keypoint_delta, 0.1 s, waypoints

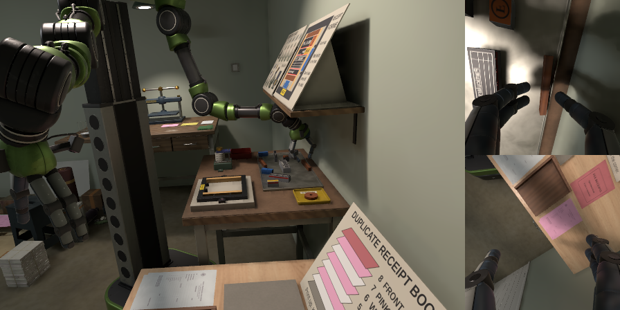R -312 220 424, 0 100 0, 86 0 -50, 126, tips 0 -75 146, 12 74 147, -12 74 147. L 290 420 1294, 14 99 0, 99 -14 4, 37, tips 0 28 145, 12 -27 147, -12 -27 147. Base. Camera 473, -2 29 96, 100 7 0

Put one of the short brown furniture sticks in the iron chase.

R500500500501501499501500499 L511510500481507501480497501i500500500m500500500 B499500500
